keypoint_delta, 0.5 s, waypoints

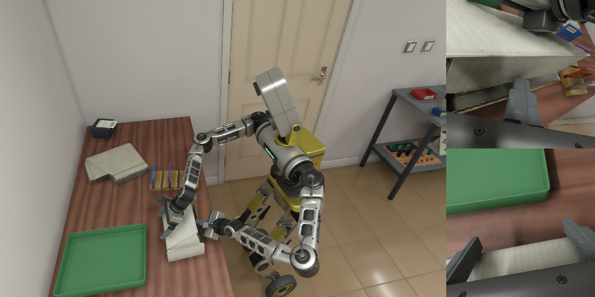R -235 1073 748, -56 81 -16, -27 0 96, 110. L -71 1054 756, -70 51 51, 27 -46 84, 0. Base. Camera 1159, 2 64 77, 100 -3 0

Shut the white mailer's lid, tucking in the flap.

R515514503473478493474478493 L503505501500496504498500496
